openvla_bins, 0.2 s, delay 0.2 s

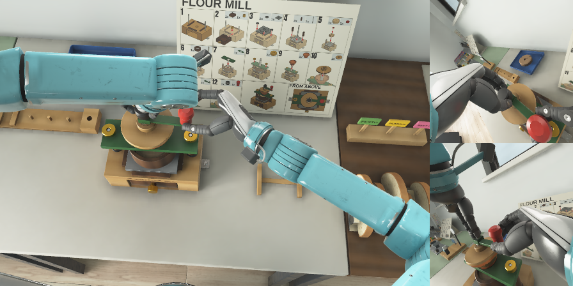R -53 -54 753, -92 12 38, -5 -98 20, 23, tips 15 26 125, 24 67 125, 7 62 126. L -140 -66 742, 3 37 93, 90 39 -18, 25, tips 15 -26 124, 23 -66 125, 7 -66 125. Base. Camera 918, 2 -42 -91

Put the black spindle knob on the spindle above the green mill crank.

128 128 128 128 128 128 55 128 128 128 128 128 128 128 128 128 128 129 131 128 128 128 25 128 128 128 128 128 128 128 128 128 128 128 128
